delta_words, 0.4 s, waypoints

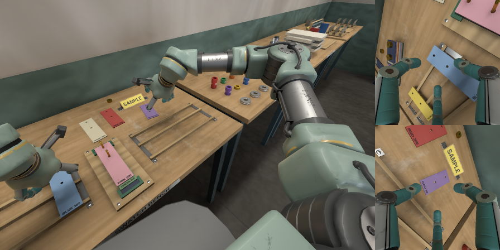R -137 361 562, -45 78 44, 34 -31 89, 71, tips 0 -44 147, 38 22 147, -38 22 146. L -371 386 239, -37 84 40, 92 27 29, 72, tips 0 44 147, 38 -22 147, -38 -21 147. Base. Camera 465, 0 67 75, 100 0 0

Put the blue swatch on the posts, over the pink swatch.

R right 0 open 1t500500500i500500500m499500500 L left 1 down 39 away 1 tipnear 1 open 1t500501500i500500500m500500500 B500500500
